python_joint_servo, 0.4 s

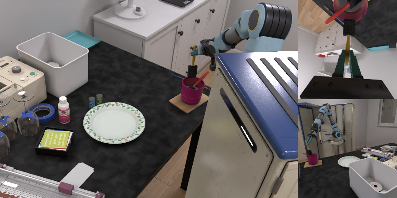R joints 125 15 29 123 -36 -8 24, 108 -721 244, 7 -78 -62, 100 8 1, 13. Torso joints 574. Camera 640 564 1032, -20 -76 -62, -98 19 8
arm.servo_j([2.181, 0.265, 0.505, 2.141, -0.636, -0.132, 0.418])
arm.gripper.move(0.013)
torso.move(0.574)

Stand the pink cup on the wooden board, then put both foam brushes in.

arm.servo_j([2.011, 0.293, 0.306, 2.154, -0.649, -0.206, 0.438])
arm.gripper.move(0.000)
